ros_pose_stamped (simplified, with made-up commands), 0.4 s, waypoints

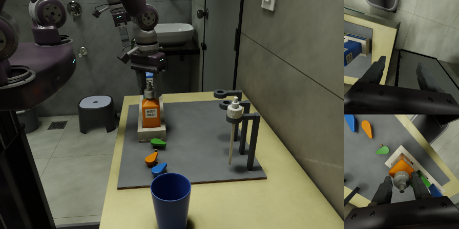R 405 -60 1088, 1 1 -100, -82 58 -1, 46. L 305 333 1158, 14 2 -99, -9 100 0, 73. Base. Camera 423 -841 1420, 5 88 -47, 100 -7 -2
right_pose: {position: {x: 0.4048, y: -0.0602, z: 1.0882}, orientation: {x: -0.459, y: 0.888, z: 0.001, w: 0.008}}
right_gripper: {position: 0.0460}
left_pose: {position: {x: 0.3050, y: 0.3331, z: 1.1581}, orientation: {x: -0.047, y: 0.996, z: 0.005, w: 0.071}}
left_gripper: {position: 0.0730}
base: {forward: 0.0000, left: 0.0000, turn_left: 0.000}

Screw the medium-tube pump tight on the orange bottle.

right_pose: {position: {x: 0.4055, y: -0.0603, z: 1.0886}, orientation: {x: -0.458, y: 0.889, z: 0.001, w: 0.008}}
right_gripper: {position: 0.0290}
left_pose: {position: {x: 0.3050, y: 0.3330, z: 1.1579}, orientation: {x: -0.046, y: 0.996, z: 0.003, w: 0.071}}
base: {forward: 0.0000, left: -0.0002, turn_left: 0.000}
